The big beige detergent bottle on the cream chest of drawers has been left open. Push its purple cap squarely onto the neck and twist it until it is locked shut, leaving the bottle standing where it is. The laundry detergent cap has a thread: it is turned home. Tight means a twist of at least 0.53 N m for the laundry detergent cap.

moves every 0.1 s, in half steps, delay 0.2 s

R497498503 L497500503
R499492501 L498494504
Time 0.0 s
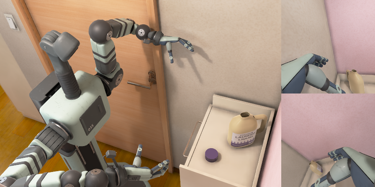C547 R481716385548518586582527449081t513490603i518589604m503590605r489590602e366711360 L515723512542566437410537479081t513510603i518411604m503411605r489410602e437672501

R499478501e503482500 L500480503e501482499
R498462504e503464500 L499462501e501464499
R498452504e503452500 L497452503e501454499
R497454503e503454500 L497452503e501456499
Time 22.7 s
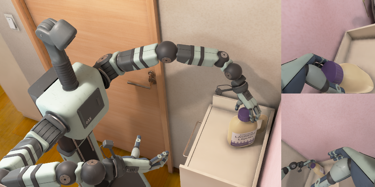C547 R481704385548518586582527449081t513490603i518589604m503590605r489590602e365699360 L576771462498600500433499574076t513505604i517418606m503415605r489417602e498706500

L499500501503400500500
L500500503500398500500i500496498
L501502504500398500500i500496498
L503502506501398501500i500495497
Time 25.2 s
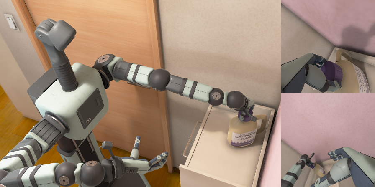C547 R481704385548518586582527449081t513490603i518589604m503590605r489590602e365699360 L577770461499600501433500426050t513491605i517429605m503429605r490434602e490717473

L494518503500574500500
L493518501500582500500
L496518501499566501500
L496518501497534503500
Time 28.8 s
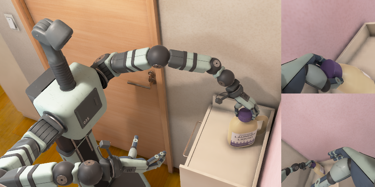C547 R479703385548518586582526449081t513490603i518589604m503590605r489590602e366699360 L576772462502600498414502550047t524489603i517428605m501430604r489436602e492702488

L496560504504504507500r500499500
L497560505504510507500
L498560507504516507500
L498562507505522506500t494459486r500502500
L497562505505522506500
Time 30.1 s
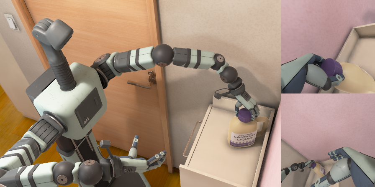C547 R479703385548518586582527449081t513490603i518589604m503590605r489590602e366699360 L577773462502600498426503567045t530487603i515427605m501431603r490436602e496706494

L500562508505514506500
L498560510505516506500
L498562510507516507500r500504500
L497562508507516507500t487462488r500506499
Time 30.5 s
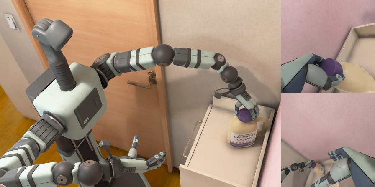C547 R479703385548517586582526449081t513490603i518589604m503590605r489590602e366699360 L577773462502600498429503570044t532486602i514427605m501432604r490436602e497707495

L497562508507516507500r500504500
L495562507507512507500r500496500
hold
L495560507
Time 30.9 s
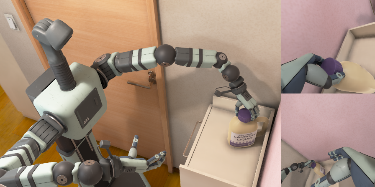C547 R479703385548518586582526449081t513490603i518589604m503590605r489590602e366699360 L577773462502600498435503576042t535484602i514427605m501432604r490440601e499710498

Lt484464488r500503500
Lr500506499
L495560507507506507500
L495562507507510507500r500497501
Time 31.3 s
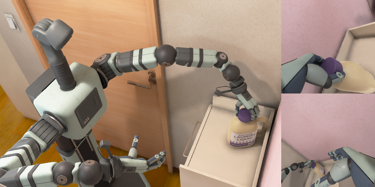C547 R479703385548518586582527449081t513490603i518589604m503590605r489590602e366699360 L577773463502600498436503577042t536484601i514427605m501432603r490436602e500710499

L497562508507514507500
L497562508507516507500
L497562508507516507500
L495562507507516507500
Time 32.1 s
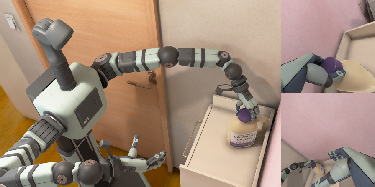C547 R479703385548518586582526449081t513490603i518589604m503590605r489590602e366699360 L578773463502600497445504583039t540483600i513428604m500434603r490436602e502717504

L495562507508498509500
L494562505508488509500
L494562505508484509500
L495562507508484506500
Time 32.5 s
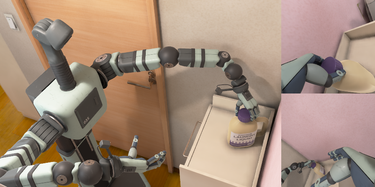C547 R479703385548518586582526449081t513490603i518589604m503590605r489590602e366699360 L577773463502600497445504583039t540483600i513427604m500434603r490436602e502717503

L497562508508490506500r500501499
hold
hold
Lr500502500
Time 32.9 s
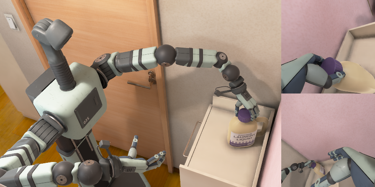C547 R479703385548517586582526449081t513490603i518589604m503590605r489590602e366699360 L577773463503600497435504576042t536484601i514427605m501432604r490436602e499710498

L498558507
L500536508507496507500
L501512510507494507500t490470492i502523497m502508499r500498500
L502508509t496490499i501508500m501503500r500499500
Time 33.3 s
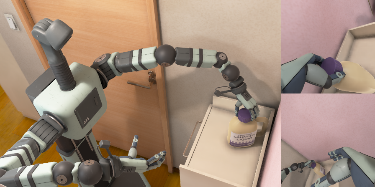C547 R479703385548518586582526449081t513490603i518589604m503590605r489590602e366699360 L577773463502600497435504576042t536484602i514427605m501432604r490438602e499710498

L500508508t501500500i499500500m499500500
Li499499500m500499500
L497510508t499499500i499499500m500499500r500499500
Lt499499500i500499500m500499500r500498500
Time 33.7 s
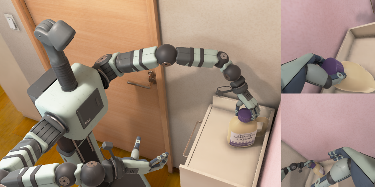C547 R481704385548518586582527449081t513490603i518589604m503590605r489590602e366699360 L577772463500600499433500574045t537487602i515427605m501432604r490437602e498708498

R497500503 Lt498502500i500497500m500497500r500496500
Lt491508501i501494500m500492500r500491500
Lt487516502i503490500m501489501r500487500
Lt483516502i503490500m502488501r500486500
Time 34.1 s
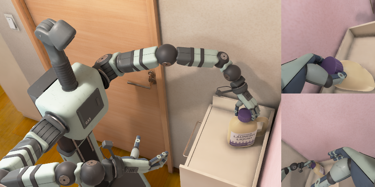C547 R481703385548518586582527449081t513490603i518589604m503590605r489590602e365699360 L577773463499600500433500574048t537487601i514424605m501430604r490435602e498708497

L497498503t486513502i502492500m502489501r500487500
L497484500t489506501m502494501
L497466500t493502500i501500500m501498500
L497448500t496499500m500501500r500498500
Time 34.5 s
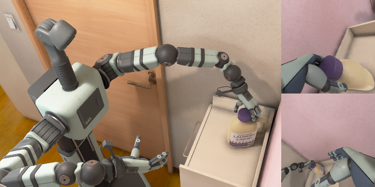C547 R481704385548518586582527449081t513490603i518589604m503590605r489590602e365699360 L577774464499600500433499574078t520504604i517411604m502416605r489420602e498708497

L496440501i501500500m500502500
L493438504t499500500i501500500
L485442508i500501500
L478452512
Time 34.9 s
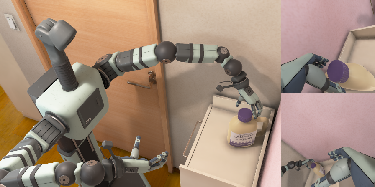C547 R481704385548518586582527449081t513490603i518589604m503590605r489590602e365699360 L578764463499600500433499574080t513506605i518413605m503415605r489415602e497704499

L475464511i500501500
L481482509
L491494505i500498499
hold
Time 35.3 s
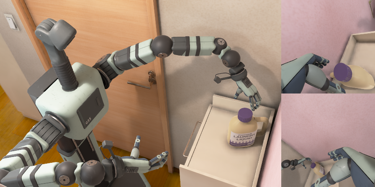C547 R481704385548518586582527449081t513490603i518589604m503590605r489590602e365699360 L575754465499600500433500574077t513506605i518417606m503415606r489415602e494697500

hold
hold
hold
L496500501
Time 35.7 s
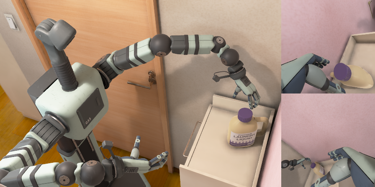C547 R481704385548518586582527449081t513490603i518589604m503590605r489590602e365699360 L574753466499600500433499574077t513506604i518419607m503415606r489415602e493696500

L496500498
L497500497
hold
hold
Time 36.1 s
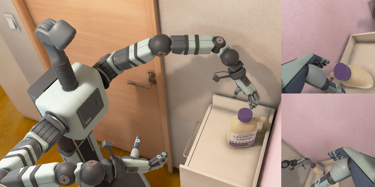C547 R481704385548518586582527449081t513490603i518589604m503590605r489590602e365699360 L574754465499600500433499574077t513506604i518419607m503415606r489415602e493696500

hold
hold
hold
hold
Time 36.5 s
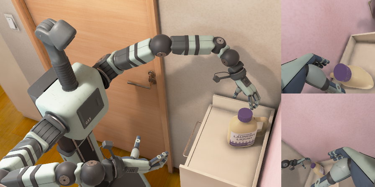C547 R481704385548518586582527449081t513490603i518589604m503590605r489590602e365699360 L574754465499600500433499574077t513506604i518419607m503415606r489415602e493696499

hold
hold
hold
hold
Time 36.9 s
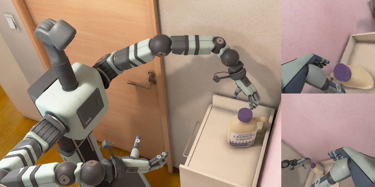C547 R481704385548518586582527449081t513490603i518589604m503590605r489590602e365699360 L574754465499600500433499574077t513506604i518419607m503415606r489415602e493696499

hold
hold
hold
hold
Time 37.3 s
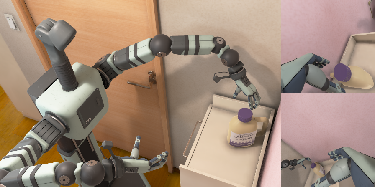C547 R481704385548518586582527449081t513490603i518589604m503590605r489590602e365699360 L574754465499600500433499574077t513506604i518419607m503415606r489415602e493696499

done
